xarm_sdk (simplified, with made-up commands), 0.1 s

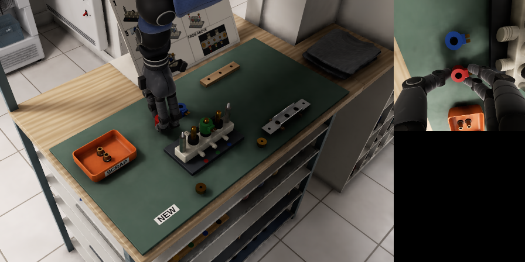R 857 10 36, -4 0 -100, -96 28 4, 29, tips 0 -29 176, 15 28 178, -15 18 178. Base. Camera 297 534 785, 44 -54 -72, -75 -66 4
arm.set_servo_cartesian([857.3, 10.4, 36.2, 177.6, -0.8, -106.4])
arm.set_gripper_position(163)
arm.move_thumb(0.0, -28.9, 176.3)
arm.move_index(15.2, 27.6, 177.7)
arm.move_middle(-15.2, 18.2, 178.4)
base.move(0.0, 0.0, 0.0)

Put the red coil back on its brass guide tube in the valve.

arm.set_servo_cartesian([857.6, 10.3, 36.0, 177.6, -0.8, -106.4])
arm.set_gripper_position(64)
arm.move_thumb(0.0, -20.6, 174.2)
arm.move_index(15.2, 22.7, 177.2)
arm.move_middle(-15.2, 14.3, 176.9)
